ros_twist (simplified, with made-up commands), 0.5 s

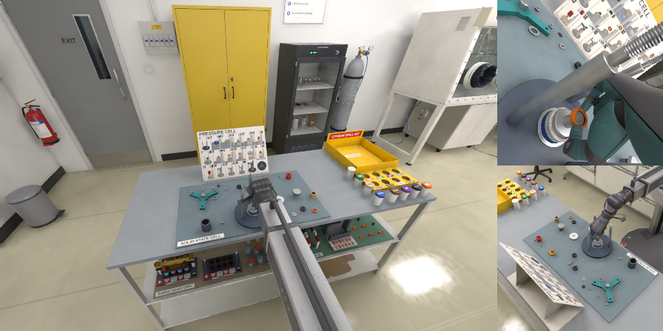R 701 184 85, 9 -15 -98, 93 35 3, 8, tips 18 27 104, 18 68 106, 7 33 77, -8 29 70, -17 31 62. Base. Camera 42 176 757, 82 4 -57, 5 -100 0

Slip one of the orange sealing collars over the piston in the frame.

twist: {linear: {x: 0.000, y: 0.000, z: -0.023}, angular: {x: 0.00, y: 0.00, z: 0.00}}
gripper: {position: 0.000}
thumb: {thumb_x: 0.000, thumb_y: 0.000, thumb_z: 0.000}
index: {index_x: 0.000, index_y: 0.000, index_z: 0.000}
middle: {middle_x: 0.000, middle_y: 0.000, middle_z: 0.000}
ring: {ring_x: 0.000, ring_y: 0.000, ring_z: 0.000}
little: {little_x: 0.000, little_y: 0.000, little_z: 0.000}
cmd_vel: {linear: {x: 0.000, y: 0.000}, angular: {z: 0.000}}
